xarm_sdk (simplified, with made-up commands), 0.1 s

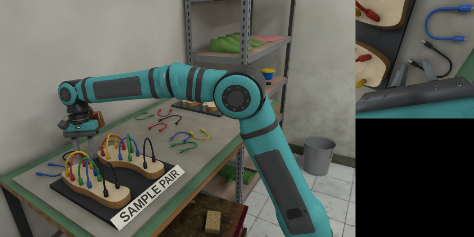R 814 225 23, -10 13 -99, 82 57 -1, 39. Camera 47 670 490, 56 -73 -39, -81 -58 -6
arm.set_servo_cartesian([813.6, 225.1, 22.9, -179.5, -9.7, 125.0])
arm.set_gripper_position(298)

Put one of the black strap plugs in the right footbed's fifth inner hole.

arm.set_servo_cartesian([813.6, 224.9, 20.6, -179.5, -9.6, 125.0])
